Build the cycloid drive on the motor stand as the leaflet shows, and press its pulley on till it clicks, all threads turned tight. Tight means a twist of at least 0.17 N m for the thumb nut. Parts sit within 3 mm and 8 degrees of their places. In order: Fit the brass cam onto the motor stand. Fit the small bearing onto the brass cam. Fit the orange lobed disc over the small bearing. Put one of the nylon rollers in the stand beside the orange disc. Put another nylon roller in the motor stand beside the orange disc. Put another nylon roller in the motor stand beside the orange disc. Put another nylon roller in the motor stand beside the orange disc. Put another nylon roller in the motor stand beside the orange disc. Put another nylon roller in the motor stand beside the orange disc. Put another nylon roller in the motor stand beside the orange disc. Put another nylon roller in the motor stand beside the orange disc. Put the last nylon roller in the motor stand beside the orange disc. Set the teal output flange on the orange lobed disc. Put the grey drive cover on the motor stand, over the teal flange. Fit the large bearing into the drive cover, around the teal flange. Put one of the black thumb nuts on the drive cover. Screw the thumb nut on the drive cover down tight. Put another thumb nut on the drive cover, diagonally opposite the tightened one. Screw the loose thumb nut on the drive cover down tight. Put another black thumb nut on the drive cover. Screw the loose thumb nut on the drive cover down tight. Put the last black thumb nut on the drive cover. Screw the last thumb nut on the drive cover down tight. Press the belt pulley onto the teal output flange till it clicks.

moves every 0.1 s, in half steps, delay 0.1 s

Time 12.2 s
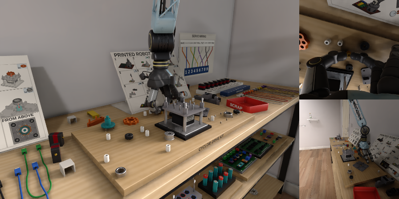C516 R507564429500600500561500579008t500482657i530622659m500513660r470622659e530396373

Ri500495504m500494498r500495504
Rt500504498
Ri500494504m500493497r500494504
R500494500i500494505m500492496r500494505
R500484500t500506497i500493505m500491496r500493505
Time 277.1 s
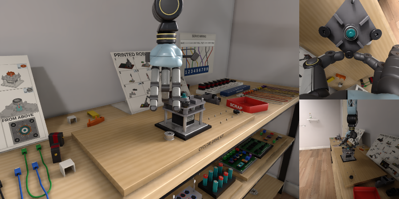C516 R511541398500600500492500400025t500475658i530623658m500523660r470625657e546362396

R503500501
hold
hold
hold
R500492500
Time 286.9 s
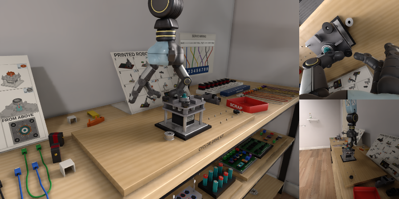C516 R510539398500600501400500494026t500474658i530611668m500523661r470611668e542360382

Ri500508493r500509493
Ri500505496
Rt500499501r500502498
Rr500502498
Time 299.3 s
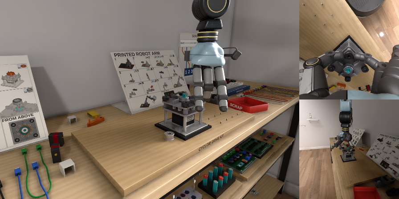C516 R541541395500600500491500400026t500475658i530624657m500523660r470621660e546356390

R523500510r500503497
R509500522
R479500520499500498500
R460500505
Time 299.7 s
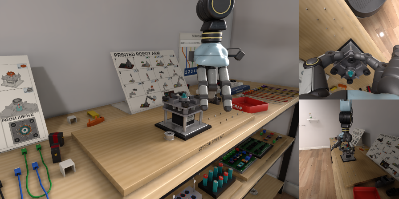C516 R544541398500600500491500400028t500475658i530624657m500525660r470625657e546357392

R459500483m500496500
R482500466m500493499
R515500465m500495499
R540498481m500499500
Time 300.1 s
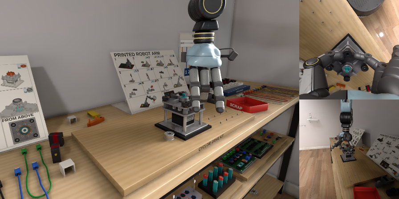C516 R538541394501600500491500400027t500473659i530624657m500523660r470625657e546357391

R540500511t500504498
R518500538t500506498m500501500
R484500538
R462500513t500501500
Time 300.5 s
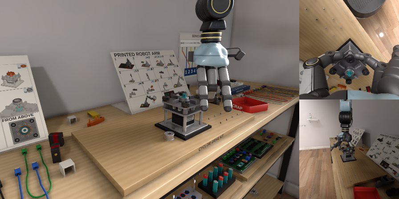C516 R544541397501600500491500400027t500475658i530624657m500525661r470625657e546357392

R459500483
R480502465m500493498
R515500465
R542498480m500499500
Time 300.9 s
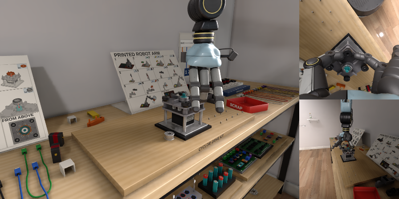C516 R538542394501600500491500400027t500473659i530624657m500523660r470625657e546357391

R541500510
R517500536t500505498
R484500538
R462500513
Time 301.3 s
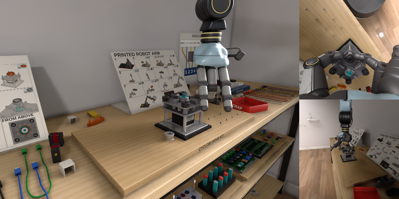C516 R544541397501600500491500400027t500474658i530624657m500524661r470625657e546357391

R461500482
R480502465t500499500m500493498
R516500467t500499500
R542498480t500501500m500499499
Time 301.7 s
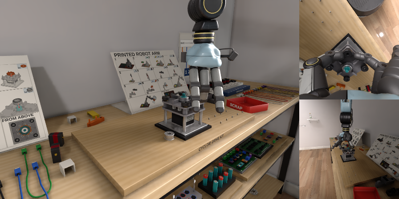C516 R538541394501600500491500400028t500473658i530624657m500523660r470625657e546357391

R539500509
R517500536t500506498
R484500538
R462500513t500501500
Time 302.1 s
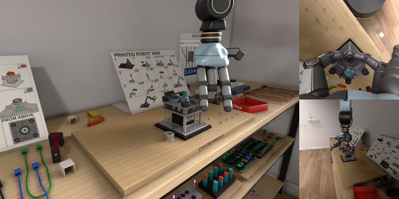C516 R544541397501600500491500400026t500475658i530624657m500524660r470625657e546357391

R459500483
R480502465m500493498
R516500467m500496499
R542498480m500499500
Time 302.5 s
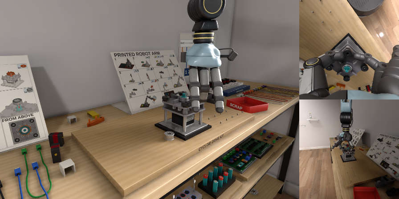C516 R538542394501600500491500400027t500473659i530624657m500523660r470625657e546357391

R540500508
R517500536t500505498
R484500538
R462500513t500501499
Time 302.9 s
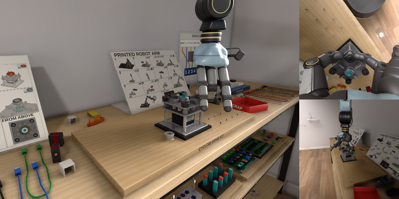C516 R544541397501600500491500400027t500475658i530624657m500524660r470625657e546357391

R461500482
R480502465m500493498
R516500467
R542498480m500499500
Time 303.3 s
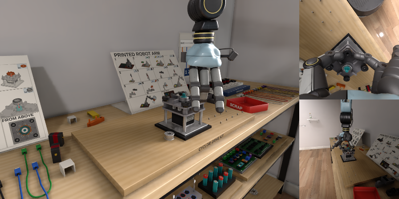C516 R538541394501600500491500400027t500473658i530624657m500523660r470625657e546357391

R540500508
R517500536t500505499
R484500538m500501500
R462500513t500501500
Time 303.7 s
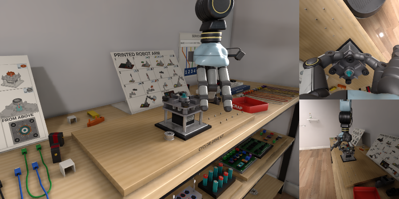C516 R544541397501600500491500400027t500475658i530624657m500524660r470625657e546357391

R461500482m500497499
R480502465m500493498
R515500465
R541498479m500499500
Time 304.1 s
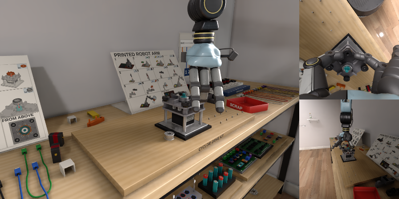C516 R538541394501600500491500400027t500473658i530624657m500523660r470625657e546357391

R540500508
R517502536t500505498
R484500538
R462500513
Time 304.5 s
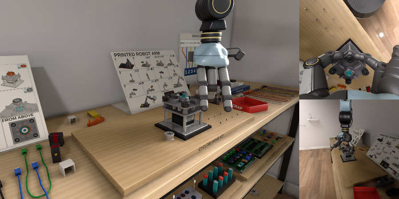C516 R544541397501600500491500400027t500474658i530624657m500524660r470625657e546357391

R459498483
R480502465t500499500m500493498
R516500467t500499500
R542498480m500499500
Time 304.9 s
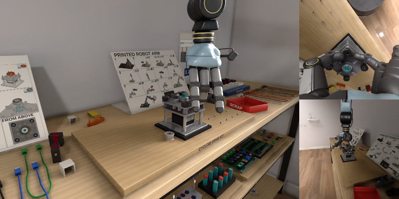C516 R538541394501600500491500400027t500473658i530624657m500523660r470625657e546357391

R541500510t500504499
R517502536
R484500538
R462500513t500501500
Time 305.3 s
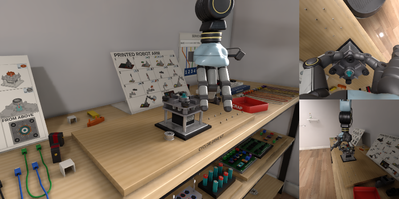C516 R544541397501600500491500400027t500474658i530624657m500524661r470625657e546357391

R461500482m500497499
R480502465m500493497
R515500465m500496498
R542498480m500499500
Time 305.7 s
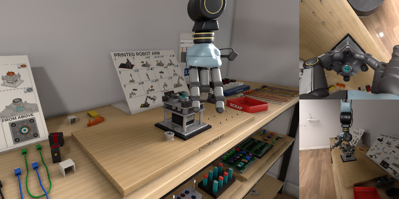C516 R538542394501600500491500400027t500473658i530624657m500523660r470625657e546357391

R541500510t500504499
R517500536t500506498
R482500539
R461500516t500501500
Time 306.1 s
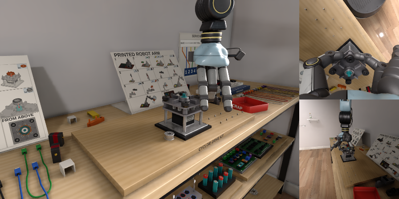C516 R544541397500600500491500400026t500475658i530624657m500524660r470625657e546357391

R462500502
Rm500493498
Rm500494498
R502498504m500494498
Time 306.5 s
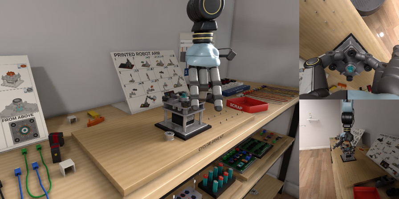C516 R538542398501600500491500400028t500475658i530624657m500526661r470625657e547357394

hold
R500500491m500493497
R500500473m500493497
R513498464m500493497
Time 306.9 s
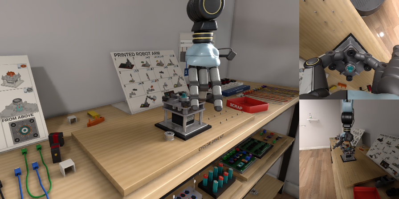C516 R538541397501600500491500400025t500475658i530624657m500523660r470625657e547357393

R533498469m500498499
R542500494m500502501e497500490
R532502526t500505498m500504502e509502529
R500500543t500505497
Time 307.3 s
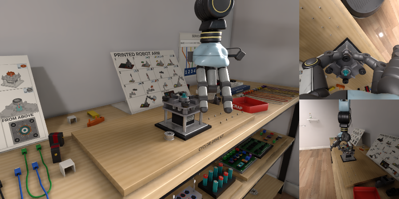C516 R544541393500600500491500400025t500472659i530624657m500520659r470625657e545357388

R469500527t500502499
R458500497
R465500471m500494498
R499502464m500494497
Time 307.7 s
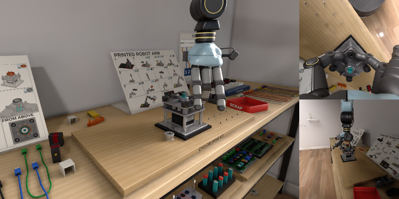C516 R539541396500600500491500400027t500475658i530624657m500526661r470625657e547357393

R533500469m500498499
R545500495
R531500525m500501501
R499500541t500505499
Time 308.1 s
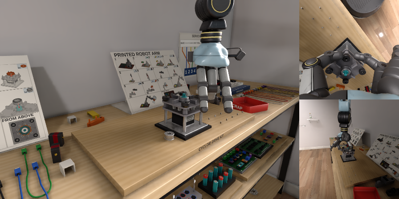C516 R544541394500600500491500400026t500473658i530624657m500522660r470625657e545357389

R469500527t500501499
R460500496
R466500470t500499500m500494498
R499502464m500494497
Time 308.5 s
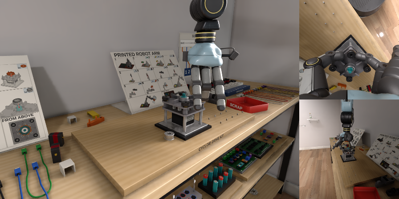C516 R539541396500600500491500400028t500475657i530624657m500526661r470625657e547357393

R533500472m500498499
R543500496t500502500
R532500526t500505499
R499500541t500505499
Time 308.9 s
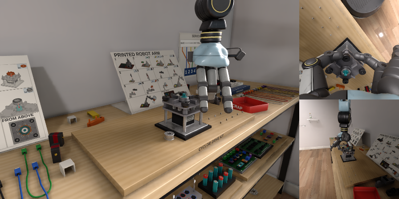C516 R544541393500600500491500400027t500472659i530624657m500523660r470625657e545357389

R469500527t500502499
R460500496m500499500
R466500470
R498502465m500494498
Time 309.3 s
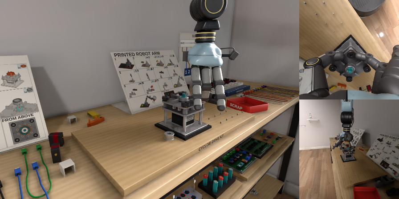C516 R539541396500600500491500400027t500475658i530624657m500526661r470625657e547357393

R533500472m500498499
R545500495t500502500
R534500525
R499500541t500504499
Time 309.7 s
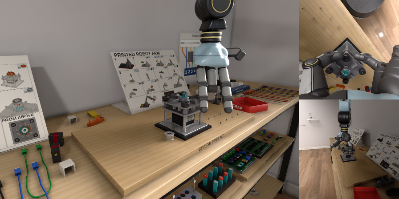C516 R544541393500600500491500400026t500473658i530624657m500522660r470625657e545357388

R469500527
R460500496t500501500m500499500
R465500471
R498502465m500494499
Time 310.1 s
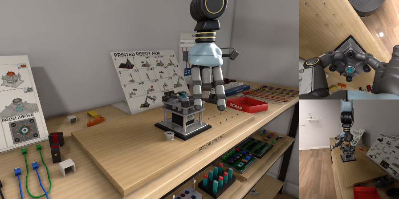C516 R539541396500600500491500400027t500475658i530624657m500525661r470625657e547357393

R533500472m500498500
R545498495
R531500525m500501500
R499502541t500504498
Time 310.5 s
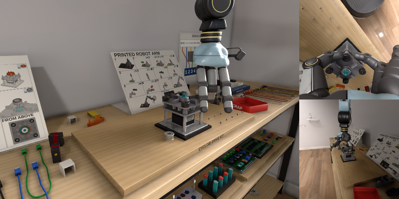C516 R544541394500600500491500400026t500473659i530624657m500522660r470625657e545357388

R469502527t500501499
R460500496
R466500470m500494498
R499500464m500494498
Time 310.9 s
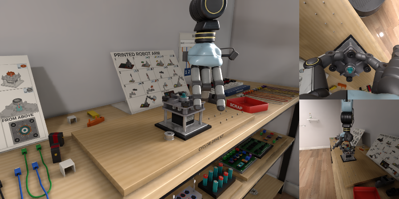C516 R539541396500600500491500400028t500475658i530624657m500526661r470625657e547357393

R534498471m500498499
R545498495t500502500
R532502526t500505499
R499502541t500505499
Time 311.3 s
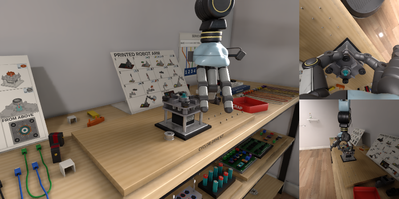C516 R544541393500600500491500400027t500473658i530624657m500522660r470625657e545357388

R469500527t500502500
R460498496m500499500
R465500471t500499500m500495499
R498502465m500494499
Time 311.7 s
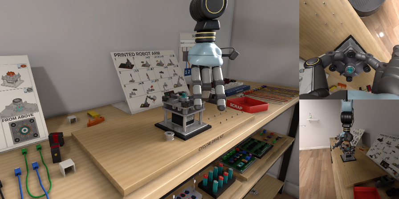C516 R539541396500600500491500400027t500475658i530624657m500525661r470625657e547357393

R533500472m500498500
R545498495t500502499
R532500526t500505498m500501500
R499502541t500505498
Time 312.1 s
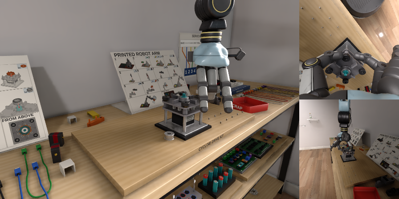C516 R544541394500600500491500400027t500472658i530624657m500522660r470625657e545357388

R469502527t500502500
R460500496
R466500470m500494499
R499500464t500499500m500494498
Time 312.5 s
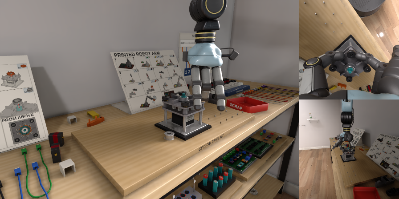C516 R539541396500600500491500400027t500475658i530624657m500526661r470625657e547357393

R533498472m500498499
R545498495t500502499
R532502526
R499502541t500505498
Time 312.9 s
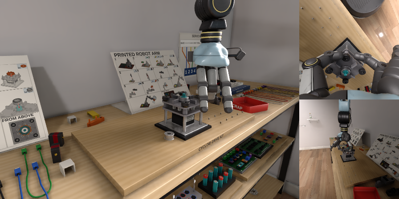C516 R544541393500600500491500400027t500473658i530624657m500522660r470625657e545357388

R469500527t500502500
R460498496m500499500
R466500470m500495499
R497502463m500494499
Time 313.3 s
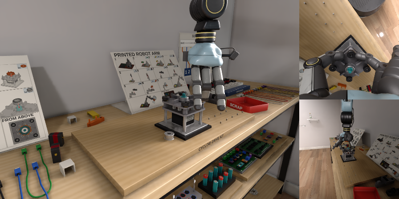C516 R539541396500600500491500400027t500475658i530624657m500525661r470625657e547357393

R533500472m500498500
R543498496t500502499
R534502525m500501500
R501502540t500505498
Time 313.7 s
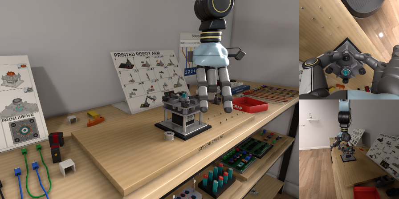C516 R544541394500600500491500400026t500473659i530624657m500522660r470625657e545357388

R469500527t500502500
R461498507
R469498501t500499500m500495498
Rm500493498
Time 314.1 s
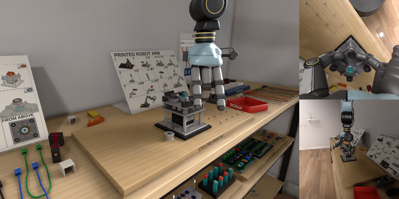C516 R539541397501600500491500400029t500475658i530624657m500527661r470625657e547357394

Rm500494498
R503500501
R501500497m500493498
R501500484
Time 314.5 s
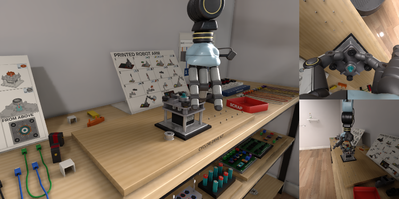C516 R538541398500600500491500400028t500475658i530624657m500525661r470625657e547357394

R504500469m500494498
R523500466m500495498
R537500476m500501500
R538500496t500504499m500503501
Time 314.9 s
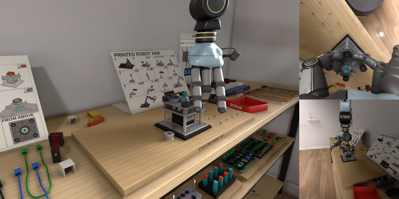C516 R540541393500600500491500400025t500471658i530624657m500519659r470625657e545357389

R519502515t500506499m500504501
R491502518t500505499
R474500511t500501500
R479498502
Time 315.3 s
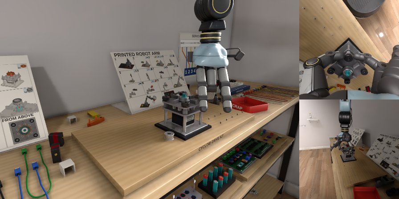C516 R542542395500600500491500400024t500475658i530624657m500523660r470625657e545357390

R491498500
hold
hold
R500500500500494500500
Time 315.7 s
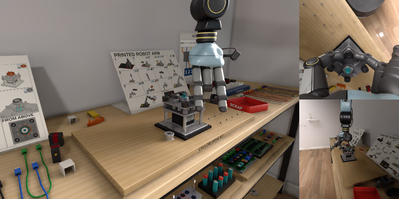C516 R540541395501600500491500400025t500475658i530624657m500523660r470625657e546357391

R502500499500486500500
R502498499500474500500
R503498501500460500500
R500496500500446500500
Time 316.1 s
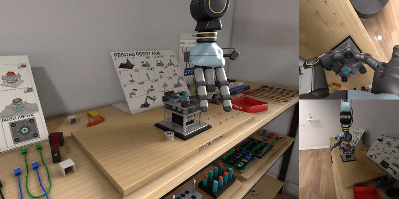C516 R540541395501600500504500400025t500475658i530624657m500523660r470625657e546357390

R500496500498434501500
R500496500498426501500
R503496501499422503500
R502496499501424502500e496498484
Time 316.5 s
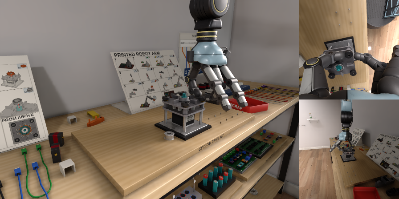C516 R541540395500600500550499413025t500475658i530624657m500523660r470625657e546356390

R501498497500428500500e497498490
R501498502500436500500
R502496504500448500500
R502498499500468500500
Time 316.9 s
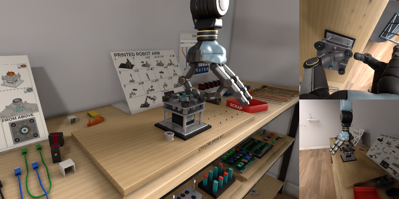C516 R541540396500600500585500447025t500475658i530624657m500523660r470625657e545356387

R500498500500480500500
hold
hold
hold
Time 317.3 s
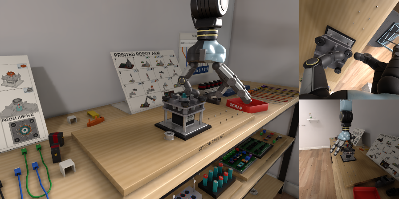C516 R541540396500600500591500458025t500475658i530624657m500523660r470625657e545355386

R501500497t500501500m500499500
Rt500505500m500495500
R501500497
Rt500499500m500495500
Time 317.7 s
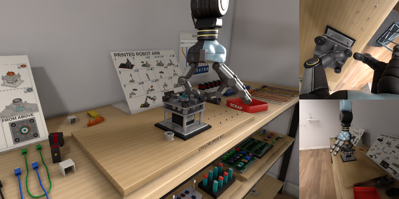C516 R541540395500600500591500457021t500476658i530624657m500520660r470625657e545355385

Rm500495500
Rm500495500
R500500500m500495501
Rt500505498i500499501m500495497r500499501
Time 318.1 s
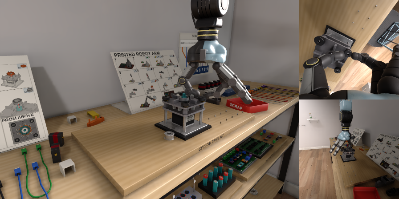C516 R541540395500600500590500457018t500475658i530624657m500516661r470625657e545355385

Rt500512494i500494505m500485490r500493506
Rt500518490i500493506m500475482
Rt500519490i500492506m500472480r500492506
Rt500520489i500492506m500470479r500492506
Ri500492506r500492506
